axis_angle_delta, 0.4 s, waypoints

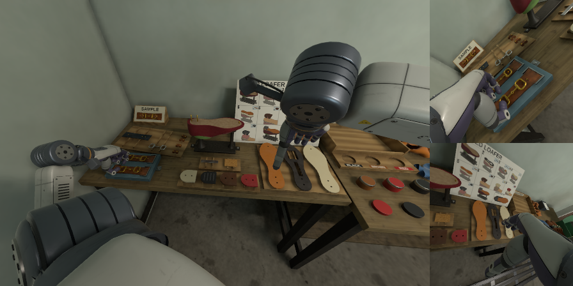R 443 83 263, 0 0 -100, 100 0 0, 96, tips 15 -12 123, 21 106 124, 4 106 125, -13 107 122, -28 104 102. L 206 596 43, 9 1 -100, -95 -31 -9, 8, tips 18 -31 106, 18 -63 108, 6 -44 74, -10 -40 66, -21 -39 59. Base. Head 38 42. Camera 116 51 532, 59 46 -66, 61 -79 0

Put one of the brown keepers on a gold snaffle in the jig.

right position: 0.0 0.0 0.0
left position: 1.6 -1.4 -0.3; rotation: -0.04 0.20 0.98 24.8; gripper: 0.8; thumb: 0.0 0.0 0.0; index: 0.0 0.0 0.0; middle: 0.0 0.0 0.0; ring: 0.0 0.0 -0.1; little: 0.0 0.0 -0.1
base: 0.0 0.0 0.0
